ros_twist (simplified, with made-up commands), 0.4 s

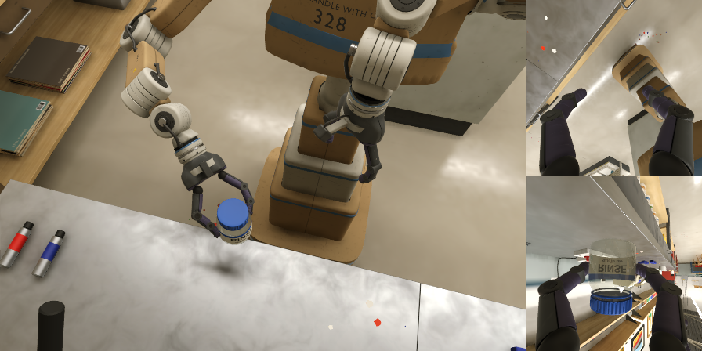R 502 -168 1001, 52 67 -53, -79 61 0, 63, tips 0 -43 146, 0 37 146. L 386 22 1142, 0 0 -100, -68 -73 0, 84, tips 0 51 146, 0 -50 147. Camera 793 -35 1731, -48 -12 -87, -25 97 1

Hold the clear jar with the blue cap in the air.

right_twist: {linear: {x: -0.082, y: 0.218, z: -0.001}, angular: {x: 0.02, y: -0.01, z: 0.64}}
right_gripper: {position: 0.048}
right_thumb: {thumb_x: 0.000, thumb_y: 0.000, thumb_z: 0.000}
right_index: {index_x: 0.000, index_y: 0.000, index_z: 0.000}
left_twist: {linear: {x: 0.044, y: 0.021, z: -0.051}, angular: {x: -0.01, y: 0.00, z: -0.31}}
left_gripper: {position: 0.085}
left_thumb: {thumb_x: 0.000, thumb_y: 0.000, thumb_z: 0.000}
left_index: {index_x: 0.000, index_y: 0.000, index_z: 0.000}
